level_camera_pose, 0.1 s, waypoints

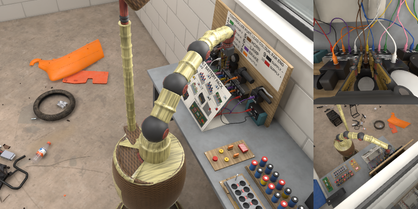R 465 1303 1605, 10 99 3, -38 1 93, 23. Base. Camera 1483, 1 72 69, 100 -1 0
R616826651510599503462501593023 B500500500

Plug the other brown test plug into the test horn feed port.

R613820650510599504463500593023
